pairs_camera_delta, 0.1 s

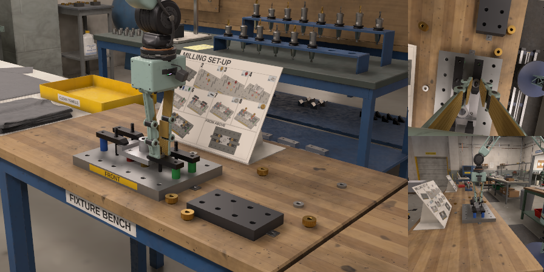R -116 29 1445, -1 95 32, -67 23 -70, 23. Camera 1436, 1 -95 -32

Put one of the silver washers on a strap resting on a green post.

position x=+0 y=+0 z=+0 grip=+14
